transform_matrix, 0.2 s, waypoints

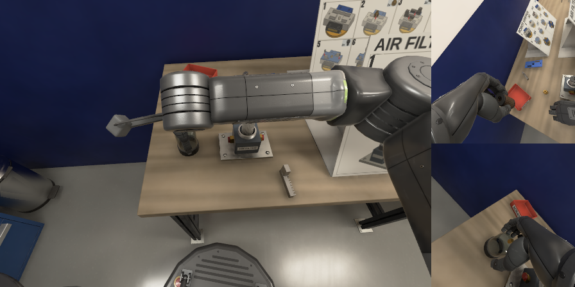R 419 145 878, 0 0 -100, 89 45 0, 71, tips 15 4 124, 21 89 126, 3 89 125, -13 89 122, -27 90 109. L 542 200 1172, 0 0 -100, -86 50 0, 20, tips 15 -28 124, 22 -63 125, 4 -64 125, -13 -58 121, -28 -59 110. Base. Head 9 45. Camera 159 15 1244, 56 11 -82, 15 -99 -3
right matrix: -0.452 0.892 -0.002 0.419 0.892 0.452 -0.003 0.145 -0.002 -0.003 -1.000 0.878; gripper: 0.071; thumb: 0.015 0.004 0.124; index: 0.021 0.089 0.126; middle: 0.003 0.089 0.125; ring: -0.013 0.089 0.122; little: -0.027 0.090 0.109
left matrix: -0.503 -0.864 0.001 0.542 -0.864 0.503 0.003 0.200 -0.003 0.000 -1.000 1.172; gripper: 0.020; thumb: 0.015 -0.028 0.124; index: 0.022 -0.063 0.125; middle: 0.004 -0.064 0.125; ring: -0.013 -0.058 0.121; little: -0.028 -0.059 0.110
base: 0.000 0.000 0.000
head: 0.156 0.791

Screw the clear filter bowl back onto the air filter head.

right matrix: -0.452 0.892 -0.002 0.419 0.892 0.452 -0.004 0.145 -0.002 -0.003 -1.000 0.878; gripper: 0.054; thumb: 0.015 0.016 0.124; index: 0.021 0.080 0.126; middle: 0.004 0.078 0.125; ring: -0.013 0.079 0.122; little: -0.027 0.077 0.109
left matrix: -0.503 -0.864 0.001 0.542 -0.864 0.503 0.002 0.200 -0.003 0.000 -1.000 1.172; gripper: 0.006; thumb: 0.016 -0.056 0.114; index: 0.020 -0.045 0.118; middle: 0.005 -0.052 0.119
